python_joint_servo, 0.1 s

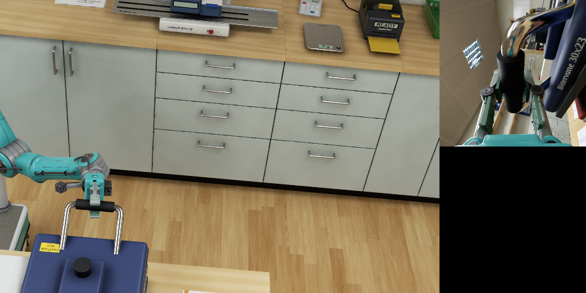R joints 33 28 93 -82 -45 -31, 851 -547 1115, 18 -95 28, 0 -28 -96, 26. Camera 1097 -1843 2456, 4 76 -64, 100 3 9
arm.servo_j([0.572, 0.486, 1.624, -1.426, -0.786, -0.536])
arm.gripper.move(0.026)

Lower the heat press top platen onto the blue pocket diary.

arm.servo_j([0.571, 0.477, 1.620, -1.440, -0.784, -0.520])
arm.gripper.move(0.016)
